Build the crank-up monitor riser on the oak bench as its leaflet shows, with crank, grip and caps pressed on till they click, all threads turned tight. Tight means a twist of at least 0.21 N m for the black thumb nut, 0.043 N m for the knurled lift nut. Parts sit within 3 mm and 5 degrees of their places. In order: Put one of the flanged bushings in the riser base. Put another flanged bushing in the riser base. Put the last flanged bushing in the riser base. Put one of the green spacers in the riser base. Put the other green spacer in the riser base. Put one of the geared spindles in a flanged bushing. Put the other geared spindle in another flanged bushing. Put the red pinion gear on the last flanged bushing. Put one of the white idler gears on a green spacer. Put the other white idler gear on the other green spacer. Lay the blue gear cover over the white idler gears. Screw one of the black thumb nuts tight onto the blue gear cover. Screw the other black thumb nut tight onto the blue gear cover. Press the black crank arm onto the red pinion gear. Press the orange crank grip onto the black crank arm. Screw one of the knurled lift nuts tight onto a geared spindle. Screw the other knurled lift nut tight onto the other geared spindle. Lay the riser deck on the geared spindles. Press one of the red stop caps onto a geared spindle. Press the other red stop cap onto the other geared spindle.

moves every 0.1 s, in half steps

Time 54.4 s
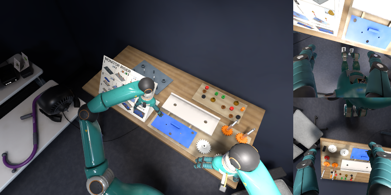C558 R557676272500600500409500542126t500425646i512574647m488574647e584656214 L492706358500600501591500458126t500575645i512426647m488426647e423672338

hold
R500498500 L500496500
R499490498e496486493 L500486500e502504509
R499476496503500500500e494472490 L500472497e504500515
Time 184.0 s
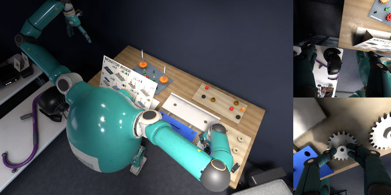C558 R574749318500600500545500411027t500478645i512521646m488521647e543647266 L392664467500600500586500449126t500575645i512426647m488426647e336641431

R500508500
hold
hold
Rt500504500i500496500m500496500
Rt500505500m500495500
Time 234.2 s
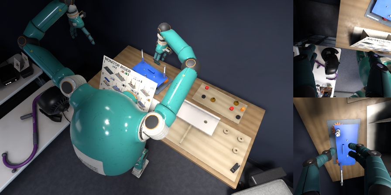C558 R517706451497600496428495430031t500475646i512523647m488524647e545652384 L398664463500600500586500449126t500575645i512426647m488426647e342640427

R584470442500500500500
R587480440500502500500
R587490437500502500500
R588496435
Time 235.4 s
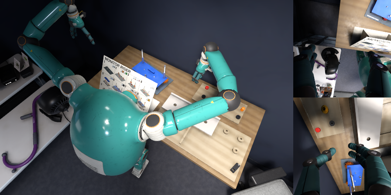C558 R575708410498600498427497432031t500475646i512523647m488524647e577653338 L398664463500600500586500449126t500575645i512426647m488426647e342640427

R586528441
R586530441500502497500
R584532442
R583534441501500499500
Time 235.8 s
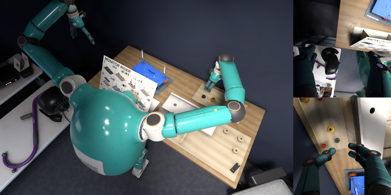C558 R594715397498600498426497433031t500475646i512523647m488524647e579656326 L398664463500600500586500449126t500575645i512426647m488426647e342640427

R584536440501500499500
R583538441501502499500
R584540442e501508470
R584542442500502497500e501508479
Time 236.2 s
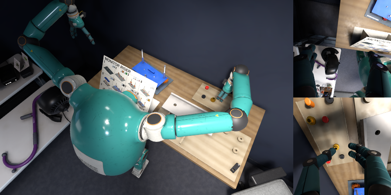C558 R612724384498600499426498433031t500475646i512523647m488524647e580658318 L398664463500600500586500449126t500575645i512426647m488426647e342640427

R581542445
R581544442
R580546444501500499500
R579548445
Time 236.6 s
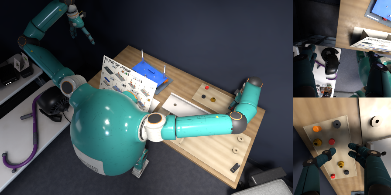C558 R629733372499600500425499433031t500475646i512523647m488524647e581662316 L398664463500600500586500449126t500575645i512426647m488426647e342641427

R569546453500502497500
R556542460500502497500
R538532473
R522524483
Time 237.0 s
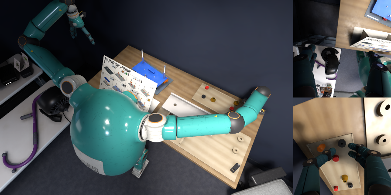C558 R639741364499600500425499434031t500475646i512523647m488524647e581668319 L398664463500600500586500449126t500575645i512426647m488426647e342641427

R510512493
R503504500
hold
hold
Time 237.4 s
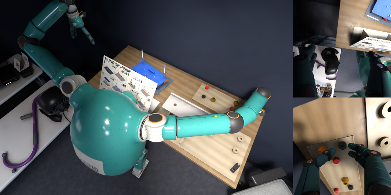C558 R640742364500600500425500434031t500475646i512523647m488524647e582670320 L398664463500600500586500449126t500575645i512426647m488426647e342641427

hold
R499520501
R497538503
R497540503
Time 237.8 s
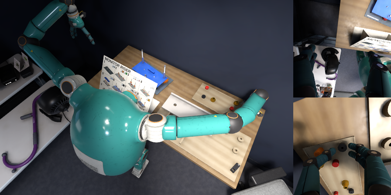C558 R640748364500600500425500434031t500475646i512523647m488524647e582671320 L398664463500600500586500449126t500575645i512426647m488426647e342641427

R500528503
R499520501
R500512500
R500506500
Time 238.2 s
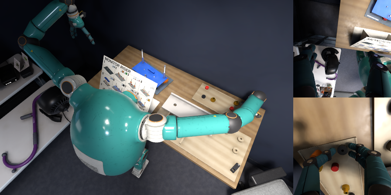C558 R640751364500600500425500434031t500475646i512523647m488524647e582674321 L398664463500600500586500449126t500575645i512426647m488426647e342641427

hold
hold
Rt500504500i500495500m500496500
Rt500505500m500495500
Rt500505500i500495500m500495500
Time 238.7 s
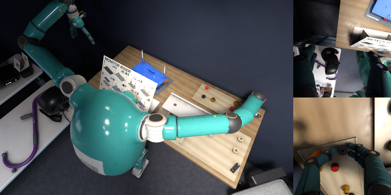C558 R640751364500600500425500434027t500477646i512521647m488522647e582674321 L398664463500600500586500449126t500575645i512426647m488426647e342641427

Rt500502500i500499500m500498500
Rt500505499i500496499m500496499
Rt500510496i500492497m500492497
Rt500515494i500488496m500488496
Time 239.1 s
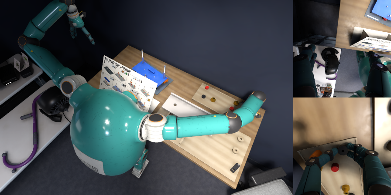C558 R640751364500600500425500434020t500481645i512518646m488519647e582674321 L398664463500600500586500449126t500575645i512426647m488426647e342641427

hold
Ri500489496m500488496
hold
hold
hold
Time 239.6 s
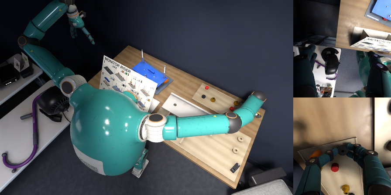C558 R640751364500600500425500434018t500482645i512516646m488518646e582674321 L398664463500600500586500449126t500575645i512426647m488426647e342641427

R500488500
R494474503
R475466512500494500500
R449464523500488500500
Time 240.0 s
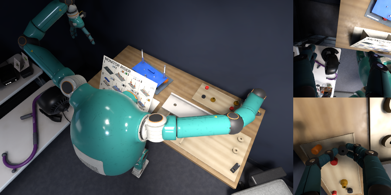C558 R636746366500600500427500432018t500482645i512516646m488518646e582671319 L398664463500600500586500449126t500575645i512426647m488426647e342641427

R425464533501486501500
R413464541501482501500e494460472
R407466543500480500500
R406468545499482501500
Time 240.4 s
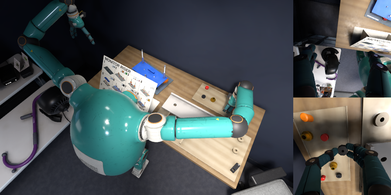C558 R618739375501600500436501423018t500482645i512516646m488518646e580663312 L398664463500600500586500449126t500575645i512426647m488426647e342640427

R404472544500480503500
R407472543500480503500
R406472545499480501500
R404474546499480501500
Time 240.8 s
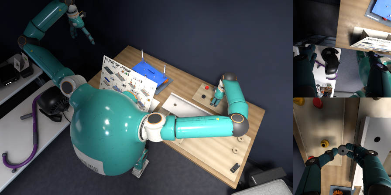C558 R597733385500600500448500414018t500482645i512516646m488518646e580660313 L398664463500600500586500449126t500575645i512426647m488426647e342640427

R406476548501480501500
R404476546501480501500e499488533
R406476548500480503500
R406478548499480501500
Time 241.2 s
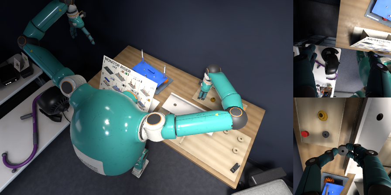C558 R577727395500600500462500408018t500482645i512516646m488518646e580658319 L398664463500600500586500449126t500575645i512426647m488426647e342640427

R404482549499480501500
R407480549501480501500
R406480548501480501500
R404482549500480500500e487492571
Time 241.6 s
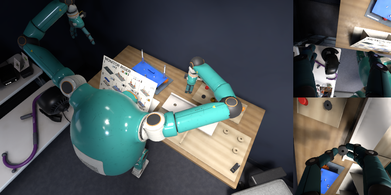C558 R557723406500600500476500403018t500482645i512516646m488518646e579658332 L398664463500600500586500449126t500575645i512426647m488426647e342640427

R406482551499480501500
R409484551499480501500
R409486553501480501500
R409486553501480501500
